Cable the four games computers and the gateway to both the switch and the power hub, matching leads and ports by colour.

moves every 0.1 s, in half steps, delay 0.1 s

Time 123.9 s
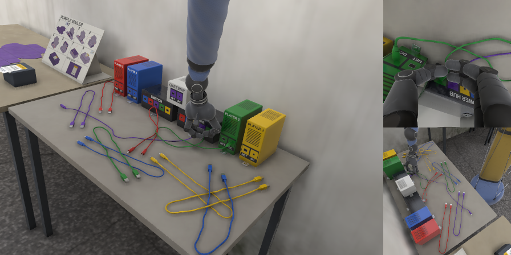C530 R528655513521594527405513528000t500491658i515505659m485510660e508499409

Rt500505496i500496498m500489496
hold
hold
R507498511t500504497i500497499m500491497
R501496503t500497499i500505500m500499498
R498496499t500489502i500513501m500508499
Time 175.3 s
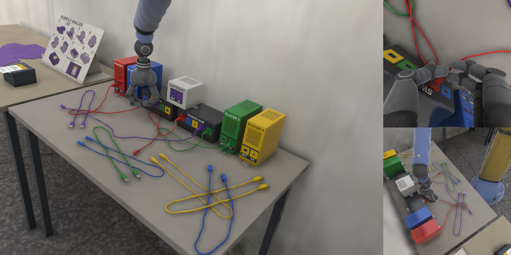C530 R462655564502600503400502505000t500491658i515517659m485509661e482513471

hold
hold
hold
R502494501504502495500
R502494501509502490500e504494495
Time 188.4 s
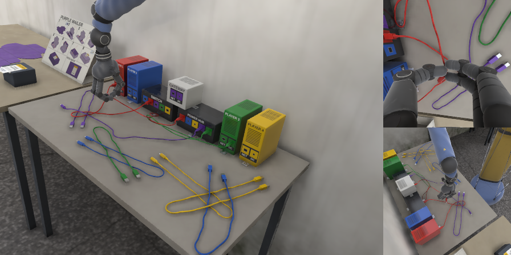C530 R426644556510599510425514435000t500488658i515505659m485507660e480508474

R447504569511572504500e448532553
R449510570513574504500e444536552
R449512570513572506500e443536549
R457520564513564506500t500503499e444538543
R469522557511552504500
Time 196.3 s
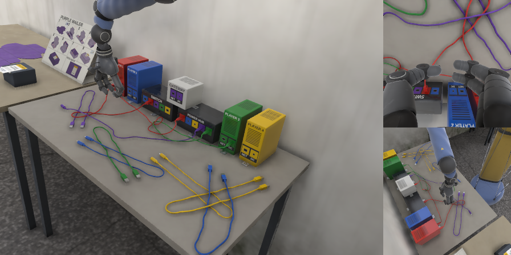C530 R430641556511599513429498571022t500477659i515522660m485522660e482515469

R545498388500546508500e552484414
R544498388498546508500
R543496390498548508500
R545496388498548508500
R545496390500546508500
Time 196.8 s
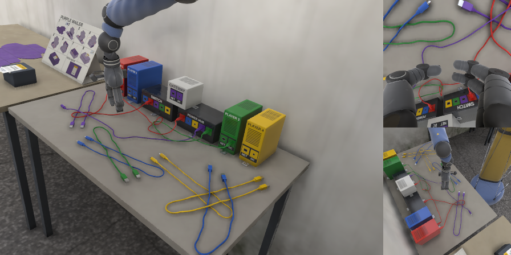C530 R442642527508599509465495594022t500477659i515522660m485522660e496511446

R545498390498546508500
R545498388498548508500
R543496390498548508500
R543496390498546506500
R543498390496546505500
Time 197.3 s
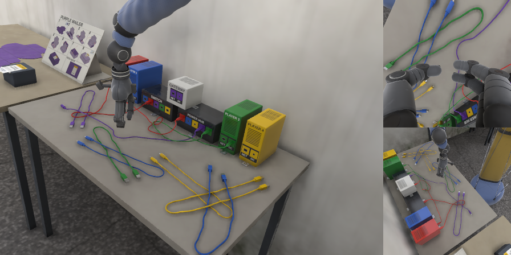C530 R454642499504600505508494600022t500477659i515522660m485522660e505502422

R545500390496548505500
R544504392496548505500
R542510394496546505500
R539514403496542505500
R532514418497536503500e504468447
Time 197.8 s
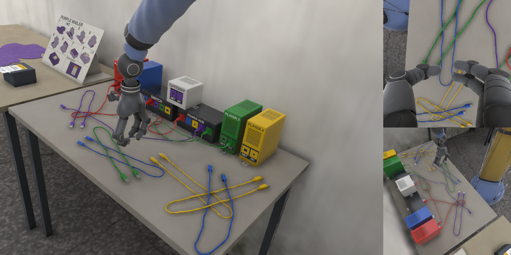C530 R465644471502600501548498588022t500477659i515522660m485522660e509489401

R523510440499526502500e504482461
R514506462499516502500
R505500483
R500500494498502499500
hold
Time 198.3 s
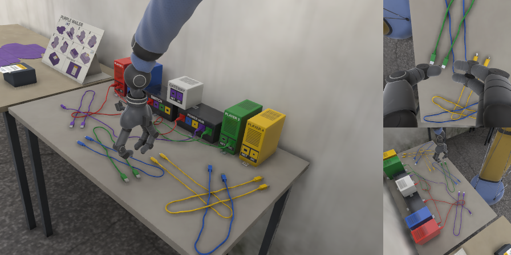C530 R470646460500600500562500578022t500477659i515522660m485522660e509484393

hold
R499496497
hold
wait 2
R496506501499500502500
R492516504497500503500
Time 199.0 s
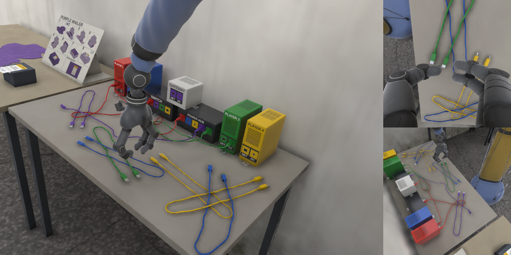C530 R470646460500600499562500578022t500477659i515522660m485522660e509484393

R489534507494500506500
R486546512491500508500
R484554510491502508500
R487552508492502506500
R491544501
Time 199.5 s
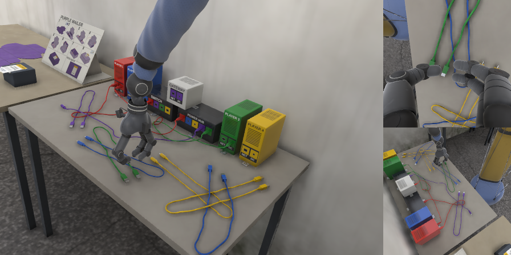C530 R467656462494600494562508578022t500477659i515522660m485522660e509491402

R496534499499500502500
R497522497
R497512497
hold
hold
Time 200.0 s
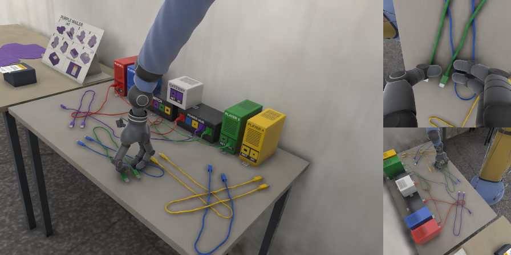C530 R466665463492599492563511577022t500477659i515522660m485521660e508497407

hold
R497498501t500505500i500495500m500495500
R494498505
Ri500495500
Rt500503500i500495500m500495500
Rt500503500i500495500
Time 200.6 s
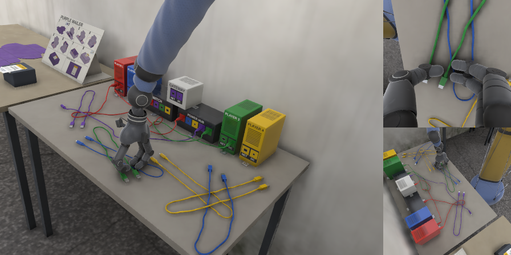C530 R466665464492599492562511577013t500481659i515517660m485517660e508497408

Rt500503500i500495500m500496500
Rt500504500i500495500m500496500
Rt500504500i500495500m500496500
Rt500504500i500495500m500496501
Rt500504500i500495500m500496501
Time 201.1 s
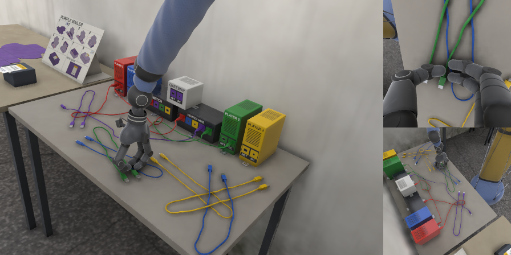C530 R466665464492599492563511577002t500486659i515510660m485511660e508497408

Rt500505500i500495500m500495500
Rt500505499i500494499m500499499
Rt500506499i500495499
Rt500504497i500496497m500496498
Rt500509493i500492494m500491496
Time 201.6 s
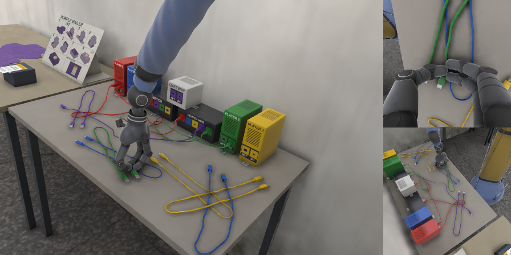C530 R466665464492599492563511577000t500490660i515506662m485509660e508497408

Rt500513490i500488492m500488494
R499494497t500511492i500490494m500490495
R499490497
R498484499
R496478499t500507495i500493496m500494497
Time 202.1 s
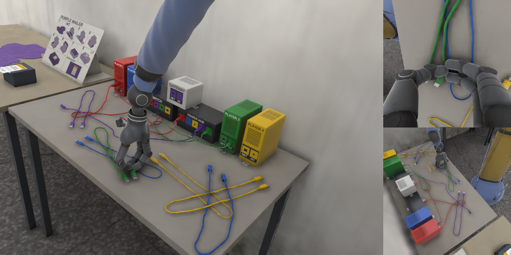C530 R466665464492599492563511577000t500491659i515505660m485507660e508497408

R496472499
R499466497i500494496
R501462498
R498460499
R496466499
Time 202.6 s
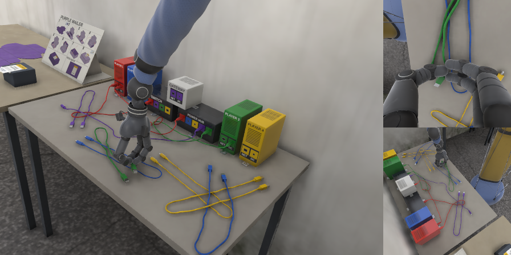C530 R466658464493599492563511577000t500491659i515505660m485507660e509493404

R498474499
R500484500
hold
hold
hold
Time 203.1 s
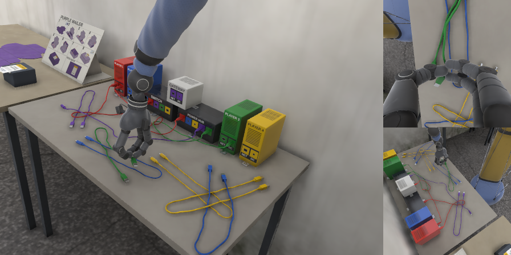C530 R466653464492599492563511577000t500491659i515505660m485507660e509491402

hold
R497498497
hold
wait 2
R506494500500492500500
R516490503502482501500
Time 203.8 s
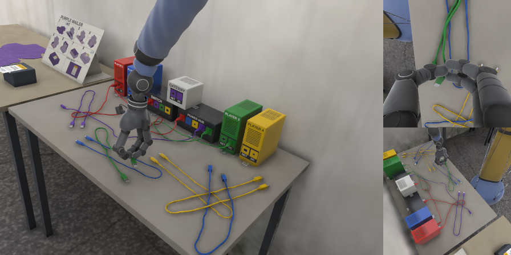C530 R466653464492599492563511577000t500491659i515505660m485507660e509491402

R531482508506468502500
R544476512510454503500
R558470516512440502500t500508495i500493496m500493496
R565468518512432502500t500509494i500492496m500492496
R569472520512430502500t500511493i500491495m500491495
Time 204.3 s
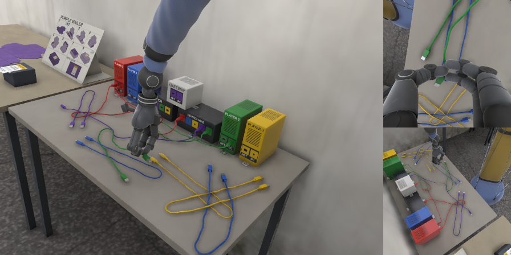C530 R475649466493600495534507594000t500491659i515505660m485507660e509487397

R573478521513430500500t500512492i500490494m500490494e501488475
R573484523513428498500t500514491i500488493m500488493
R573490521513428498500t500515489i500487492m500487492
R576496520512428495500
R575500521512428495500
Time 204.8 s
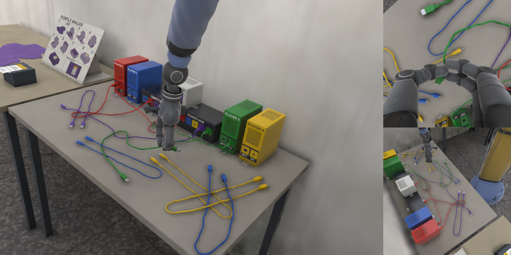C530 R495644472494600502471497596000t500491659i515505661m485506661e509483392

R573502521512426495500
R575504521513426493500
R573510521511428491500
R571514520511430491500
R566518523509438490500
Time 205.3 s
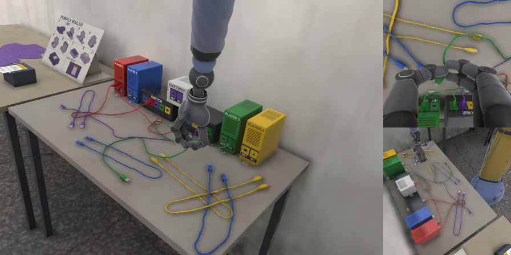C530 R515646478496600508418491557000t500491659i515505661m485506661e509483393

R560520523509448492500
R545522524506464494500
R532522518504478495500
R519518514
R510510507t500512492i500489494m500490494
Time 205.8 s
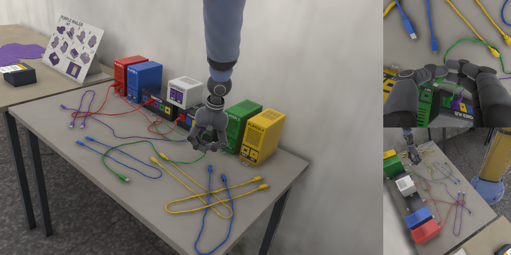C530 R529652485496599513402494520000t500491659i515505661m485506661e509488399

R503502503t500509494i500492495m500492495
R501498498t500507495i500493496m500494496
hold
Rt500508495
hold
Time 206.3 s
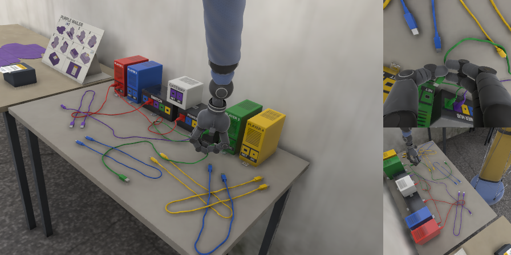C530 R531654486497599513402495519000t500491659i515505661m485506661e509490400

Rm500493496
hold
hold
R505496506501496503500
R514494515501494503500
R525496529501492504500
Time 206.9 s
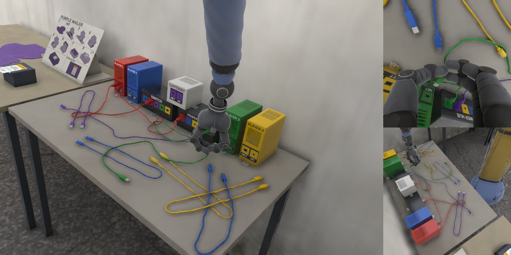C530 R531654487496599513402494517000t500491659i515505661m485506661e509490401

R532496537501490504500
R531498535501490504500
R525496527
R515498519e496520532
R509496511
